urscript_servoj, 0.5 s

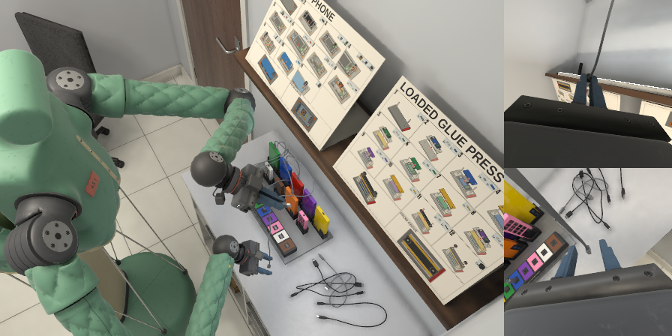R joints 36 46 -74 123 4 -81 85, 642 -166 145, 67 -8 -74, -15 -99 -3, 42. L joints 69 10 -62 124 21 -104 -118, 668 -179 634, 82 -28 -50, 32 95 0, 7. Torso joints 915. Base. Camera 578 -699 1625, 3 54 -84, 100 -9 -3
servoj([0.6209, 0.8109, -1.2828, 2.1404, 0.0760, -1.4068, 1.4878]) # right
rq_move(158) # right
servoj([1.2024, 0.1719, -1.0803, 2.1657, 0.3668, -1.8154, -2.0617]) # left
rq_move(239) # left
set_torso([0.915])
set_base([0.000, 0.000, 0.0000])

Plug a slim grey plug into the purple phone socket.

servoj([0.6211, 0.8099, -1.2816, 2.1396, 0.0788, -1.4061, 1.4873]) # right
rq_move(254) # right
rq_move(255) # left
